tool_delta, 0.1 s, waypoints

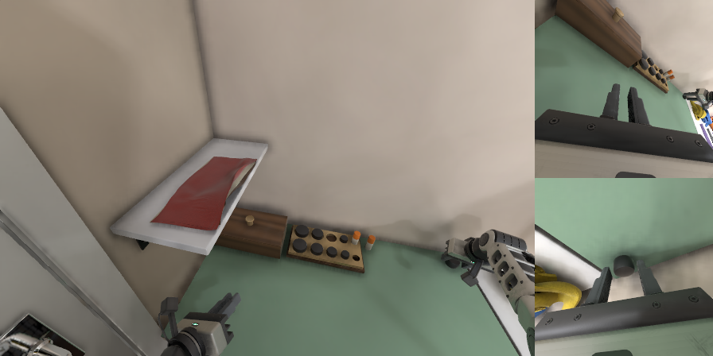R 600 587 390, 23 89 40, -86 0 51, 42. L -86 522 242, 45 37 81, 84 -49 -24, 15. Base. Head 0 34. Camera 614, 0 56 83, 100 0 0

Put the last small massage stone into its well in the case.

R500500500500500500493 L500501500500500500500 B500500500 E501500
